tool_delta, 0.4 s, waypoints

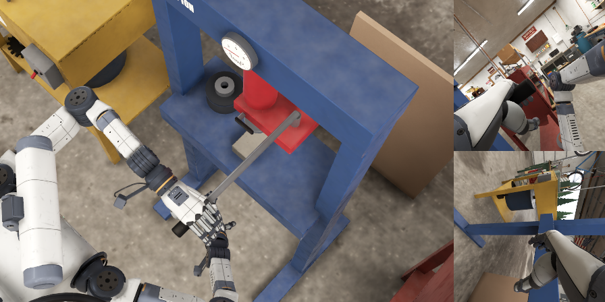R -49 1724 496, 43 73 53, -70 -11 71, 88, tips 15 -5 124, 21 98 126, 4 98 126, -13 99 122, -27 96 107. L -79 1344 332, 44 79 -43, -57 61 54, 36, tips 15 -20 125, 21 -72 126, 4 -70 125, -12 -70 122, -27 -73 110. Camera 2535, -2 93 37, 100 2 0

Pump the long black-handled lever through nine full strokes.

R500500501500500500501m500501500l499503498 L480551566500481515485t501488498i500508499m500504499r500503500l500503500
